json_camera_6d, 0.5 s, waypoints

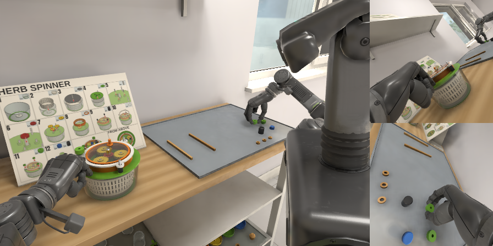R 323 -10 1107, -3 92 40, -100 -2 -3, 17, tips 15 31 124, 24 62 125, 7 62 125, -10 40 63, -21 40 57. L -246 132 609, 10 28 95, -12 96 -27, 0, tips 21 -44 80, 17 -51 125, 6 -44 74, -10 -40 66, -22 -39 60. Base. Camera 467, 2 -91 -40
{"right": {"position": [0.323, -0.010, 1.107], "rotation": [0.020, 0.403, -0.915, -0.999, -0.017, -0.029], "gripper": 0.017, "thumb": [0.015, 0.031, 0.124], "index": [0.024, 0.062, 0.125], "middle": [0.007, 0.062, 0.125], "ring": [-0.010, 0.040, 0.063], "little": [-0.021, 0.040, 0.057]}, "left": {"position": [-0.246, 0.132, 0.609], "rotation": [0.987, 0.088, -0.132, -0.121, 0.956, -0.269], "gripper": 0.000, "thumb": [0.021, -0.044, 0.080], "index": [0.017, -0.051, 0.125], "middle": [0.006, -0.044, 0.074], "ring": [-0.010, -0.040, 0.066], "little": [-0.022, -0.039, 0.060]}, "base": [0.000, 0.000, 0.000]}

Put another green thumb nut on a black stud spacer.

{"right": {"position": [0.277, -0.030, 1.061], "rotation": [0.149, 0.399, -0.905, -0.989, 0.041, -0.145], "gripper": 0.002, "thumb": [0.016, 0.046, 0.119], "index": [0.022, 0.052, 0.122], "middle": [0.006, 0.055, 0.122], "ring": [-0.010, 0.041, 0.057], "little": [-0.021, 0.041, 0.054]}, "left": {"position": [-0.246, 0.136, 0.612], "rotation": [0.987, 0.085, -0.133, -0.120, 0.954, -0.275], "gripper": 0.000, "thumb": [0.021, -0.044, 0.080], "index": [0.017, -0.050, 0.124], "middle": [0.006, -0.043, 0.074], "ring": [-0.010, -0.041, 0.067], "little": [-0.022, -0.039, 0.059]}, "base": [0.000, 0.000, 0.000]}
